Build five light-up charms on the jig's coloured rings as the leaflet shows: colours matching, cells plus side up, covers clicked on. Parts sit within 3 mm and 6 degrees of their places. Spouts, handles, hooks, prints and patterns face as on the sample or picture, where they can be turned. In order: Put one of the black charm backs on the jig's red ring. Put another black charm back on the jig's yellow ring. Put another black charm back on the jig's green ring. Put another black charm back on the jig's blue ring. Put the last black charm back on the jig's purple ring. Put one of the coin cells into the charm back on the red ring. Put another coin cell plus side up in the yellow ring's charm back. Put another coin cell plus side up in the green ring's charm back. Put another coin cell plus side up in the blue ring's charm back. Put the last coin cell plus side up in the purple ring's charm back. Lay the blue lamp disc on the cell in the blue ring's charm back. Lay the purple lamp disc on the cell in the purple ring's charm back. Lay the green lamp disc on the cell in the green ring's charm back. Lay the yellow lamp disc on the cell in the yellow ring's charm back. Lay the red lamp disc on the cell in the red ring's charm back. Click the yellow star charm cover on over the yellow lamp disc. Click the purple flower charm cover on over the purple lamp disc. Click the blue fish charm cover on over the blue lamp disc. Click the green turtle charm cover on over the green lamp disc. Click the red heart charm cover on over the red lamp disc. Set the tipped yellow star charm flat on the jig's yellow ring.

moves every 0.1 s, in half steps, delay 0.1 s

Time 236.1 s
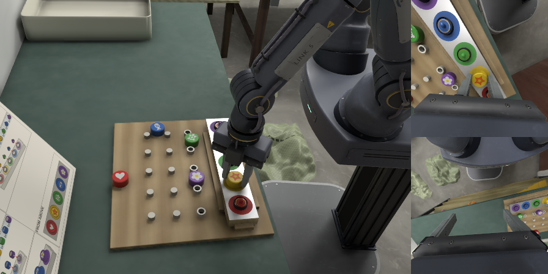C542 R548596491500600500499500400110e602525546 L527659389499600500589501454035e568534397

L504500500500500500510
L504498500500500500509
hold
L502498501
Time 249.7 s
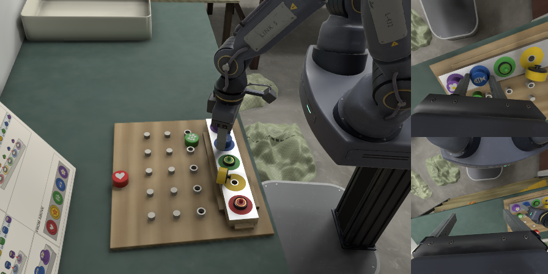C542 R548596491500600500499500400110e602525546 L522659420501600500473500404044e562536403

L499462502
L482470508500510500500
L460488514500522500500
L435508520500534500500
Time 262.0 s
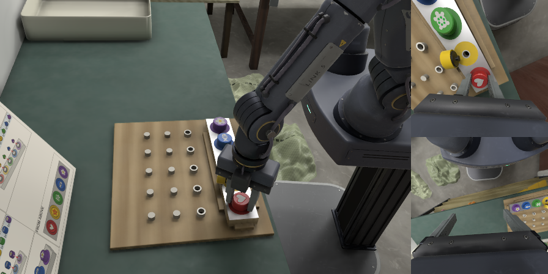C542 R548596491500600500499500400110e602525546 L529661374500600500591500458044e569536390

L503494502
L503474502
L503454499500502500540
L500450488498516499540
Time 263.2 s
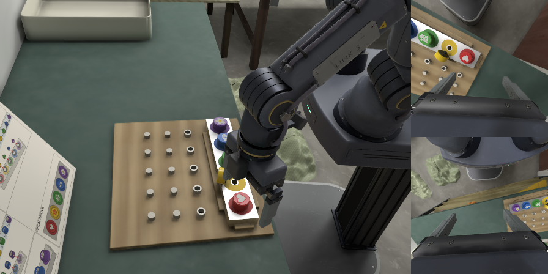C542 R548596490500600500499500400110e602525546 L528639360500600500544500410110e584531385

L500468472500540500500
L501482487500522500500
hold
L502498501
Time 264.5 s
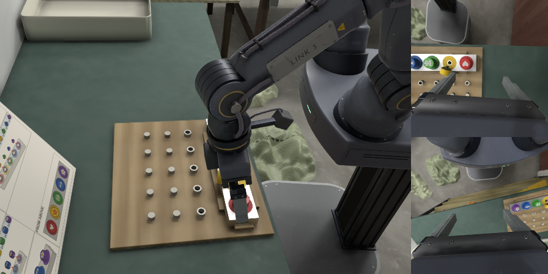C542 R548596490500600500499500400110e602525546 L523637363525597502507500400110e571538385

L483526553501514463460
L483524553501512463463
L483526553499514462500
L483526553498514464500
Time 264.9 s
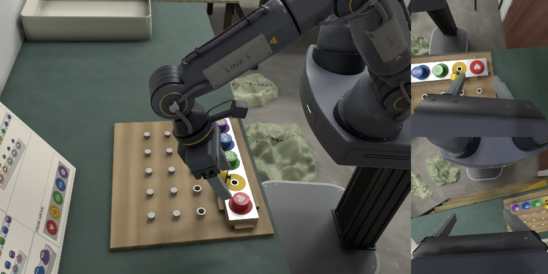C542 R548596491500600500499500400110e602525546 L519643374551586498497500400058e553549389

L483524553496514463500
L482516550495512465500
L483512548495512465500
L487510543495510469500
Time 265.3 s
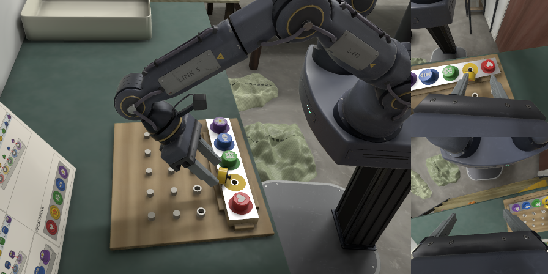C542 R548596491500600500499500400110e602525546 L515648385571570490487500401050e539564398

L491512532496508479500
L497506517497504489500
L501502505
L503498499500500500500
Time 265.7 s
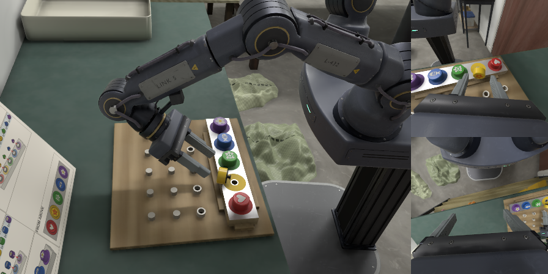C542 R548596491500600500499500400110e602525546 L513650392581556484481500402050e531575405

L503500499
hold
hold
hold
L503500499
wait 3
L513514498
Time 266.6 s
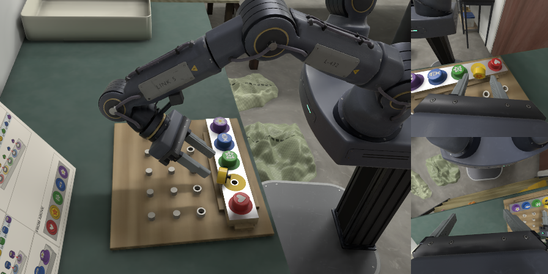C542 R548596491500600500499500400110e602525546 L513650391581556484481500402050e531575405

L523528497
L528528496
L526520495
L522514494
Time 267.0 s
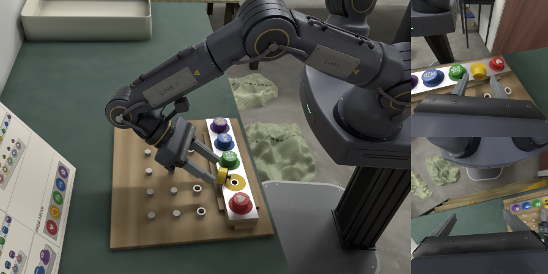C542 R548596491500600500499500400110e602525546 L516655391581556484481500402050e532575404

L518510497
L512504500
L507502500500500500477
hold
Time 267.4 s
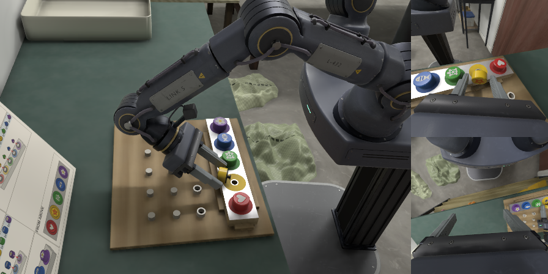C542 R548596491500600500499500400110e602525546 L520657390581556484481500402050e532574403

hold
hold
hold
hold
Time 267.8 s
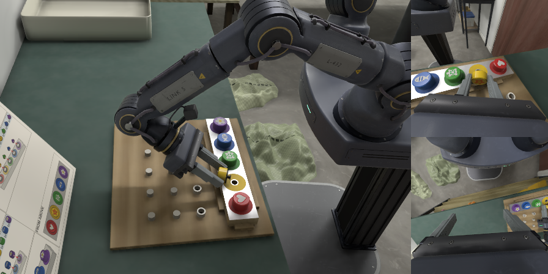C542 R548596491500600500499500400110e602525546 L520658390581556484481500402035e532574403

L502498501
L502494501
L502488501
L502482501501500505500
L502482501502500513500
L503486499503498518500
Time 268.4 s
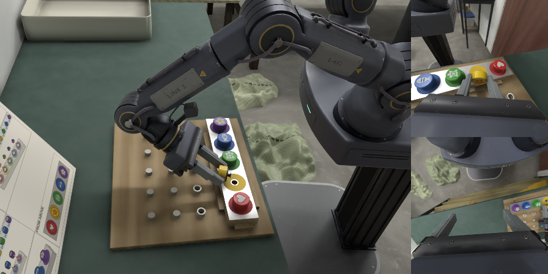C542 R548596491500600500499500400110e602525546 L520656390581557484480500402035e533572403

L504492500505498524500
L507496500506498534500
L507496500508496542500
L509496501509496544500
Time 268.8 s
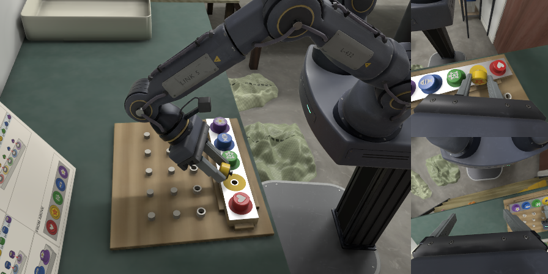C542 R548596491500600500499500400110e602525546 L521654390570570487482500402035e539561400

L508496502509496544500
L506496501506496545500
L507498500506494545500
L507498500507496543500
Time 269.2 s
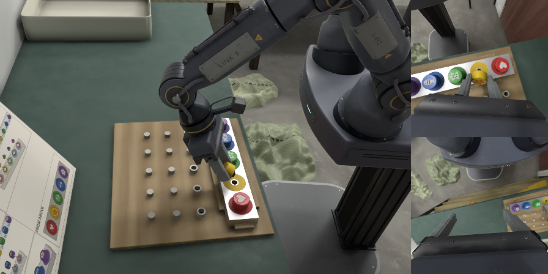C542 R548596491500600500499500400110e602525546 L522654390543590493485500401035e553546395

L507498500506496545500
L507500500506496545500
L507500500506496545500
L507500500506496545500
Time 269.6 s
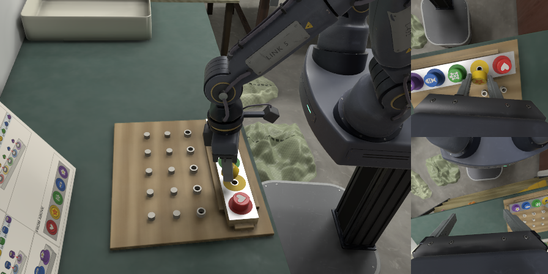C542 R548596491500600500499500400110e602525546 L523654390512599498488500401035e568536391

L507502500505496547500
L506504501503496546500
L506504501503496546500
L506502501504496544500
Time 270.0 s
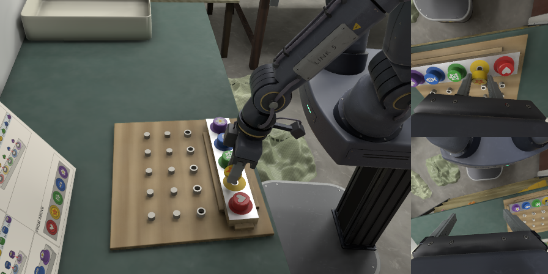C542 R548596491500600500499500400110e602525546 L525655390479598502491500400035e580532388

L507502500504496544500
L505502499501496538500
L504500500502496529500
L502498501500498516500
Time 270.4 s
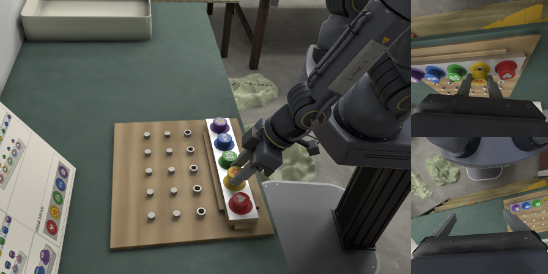C542 R548596490500600500499500400110e602525546 L526656390450587503494500400035e583532385

hold
hold
hold
L502500501
L502504501
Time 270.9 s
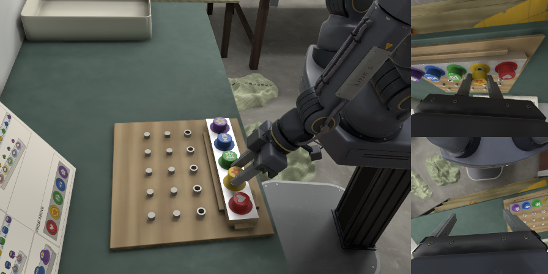C542 R548596491500600500499500400110e602525546 L526656390444583502495500400035e582532384

L500508500
L500508500
L502508501
L504508500
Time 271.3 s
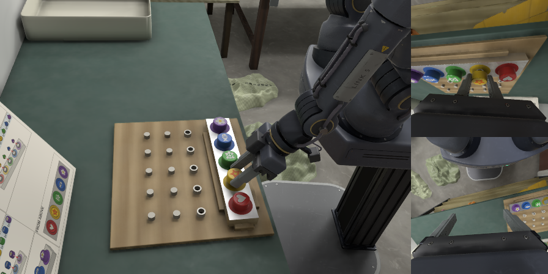C542 R548596491500600500499500400110e602525546 L526657390444583502495500400035e580533383

L503506499
hold
hold
hold
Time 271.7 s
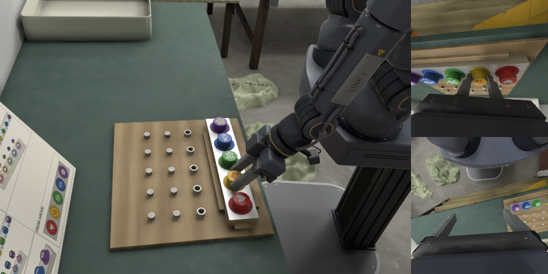C542 R548596491500600500499500400110e602525546 L526659389444583502495500400035e578534383

hold
L502500501502500501510
hold
hold
hold
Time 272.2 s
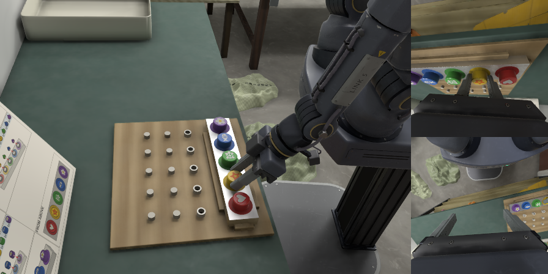C542 R548596491500600500499500400110e602525546 L526659389444583503495500400035e579535382

hold
hold
L502496501
L502486501
L503474502498502499500
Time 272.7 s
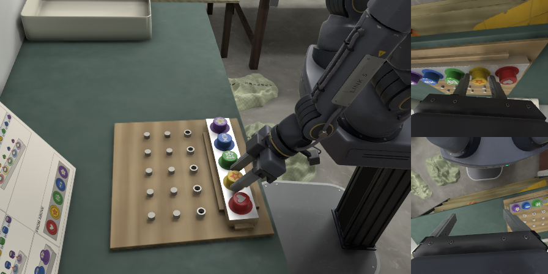C542 R548596491500600500499500400110e602525546 L526659389444583503495500400045e579535382

L506460501500502493500
L507452500499500486540
L507458488499496481540
L504468477499492478540
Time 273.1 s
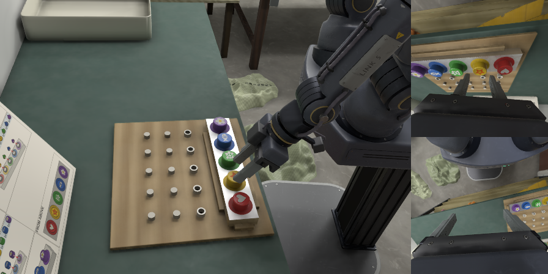C542 R548596491500600500499500400110e602525546 L527650389450586503495500400045e589530385

L503468460499490474540
L502462453499488469540
L503458446501486466536
L504458449501486466500
